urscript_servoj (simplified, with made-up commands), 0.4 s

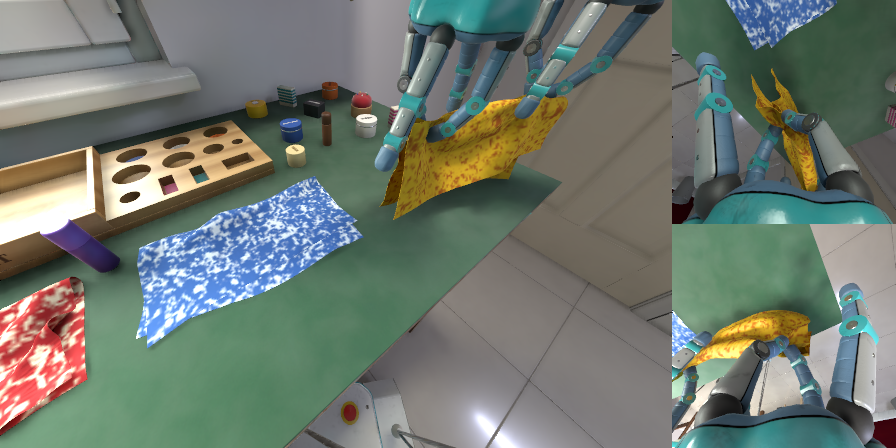R joints 85 77 -87 119 -88 70 16, 417 -290 913, 7 5 -100, -72 -68 -9, 0, tips 0 -2 124, 76 0 122, 0 8 122, -75 0 122. L joints 91 -2 -71 72 -100 92 133, 367 -135 899, 5 2 -100, 74 68 5, 0, tips 0 5 124, 83 0 119, 0 -8 123, -75 0 122. Torso joints 413. Base. Head -8 48. Camera 155 -11 1003, 66 -9 -74, -14 -99 0
right: servoj([1.4796, 1.3409, -1.5102, 2.0843, -1.5361, 1.2198, 0.2857])
right: rq_move(255)
right: set_thumb([0.000, -0.002, 0.124])
right: set_index([0.076, 0.000, 0.122])
right: set_middle([0.000, 0.008, 0.122])
right: set_ring([-0.075, 0.000, 0.122])
left: servoj([1.5863, -0.0400, -1.2454, 1.2592, -1.7457, 1.6056, 2.3284])
left: rq_move(255)
left: set_thumb([0.000, 0.005, 0.124])
left: set_index([0.083, 0.000, 0.119])
left: set_middle([0.000, -0.008, 0.123])
left: set_ring([-0.075, 0.000, 0.122])
set_torso([0.413])
set_base([0.000, 0.000, 0.0000])
set_head([-0.1406, 0.8364])

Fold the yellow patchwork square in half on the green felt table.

right: servoj([1.4653, 1.3059, -1.5138, 2.0412, -1.5392, 1.2143, 0.2738])
right: set_thumb([0.000, 0.032, 0.090])
right: set_middle([0.000, -0.034, 0.076])
right: set_ring([-0.076, 0.000, 0.122])
left: servoj([1.5705, -0.0359, -1.2588, 1.2495, -1.7553, 1.5905, 2.3118])
left: set_thumb([0.000, -0.030, 0.090])
left: set_index([0.084, 0.000, 0.118])
left: set_middle([0.000, 0.034, 0.075])
